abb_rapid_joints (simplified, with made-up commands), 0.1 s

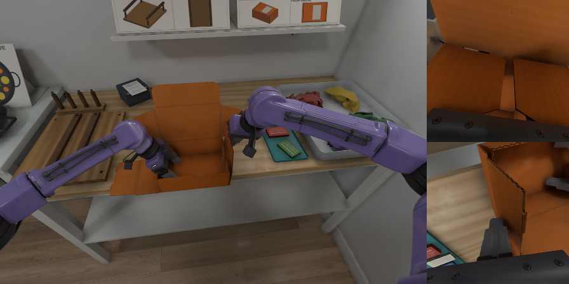R joints 93 48 90 103 -75 -78 81, 574 -127 942, 38 26 -89, -3 96 27, 0. L joints 75 36 97 84 -58 -78 -25, 557 65 840, 0 -49 -87, 100 1 0, 76. Torso joints 687. Base. Head -7 46. Camera 125 -10 1405, 70 -8 -71, -12 -99 0
T_ROB_R: MoveAbsJ [93.5,47.6,89.5,103.2,-75.1,-78.1,81.2], v10, fine, tool0;
T_ROB_R: g_MoveTo 0.0;
T_ROB_L: MoveAbsJ [75.2,36.3,97.2,84.4,-58.4,-78.1,-25.0], v10, fine, tool0;
T_ROB_L: g_MoveTo 76.0;
Set_torso [686.6];
Set_base [0.0,0.0,0.0];
Set_head [-7.0,45.7];

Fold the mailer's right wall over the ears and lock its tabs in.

T_ROB_R: MoveAbsJ [97.8,40.3,85.7,100.0,-74.8,-89.4,89.5], v300, fine, tool0;
T_ROB_R: g_MoveTo 34.0;
T_ROB_L: MoveAbsJ [73.5,35.7,97.1,82.9,-58.8,-77.1,-27.5], v150, fine, tool0;
T_ROB_L: g_MoveTo 75.7;
Set_torso [684.7];
Set_head [-7.1,45.7];
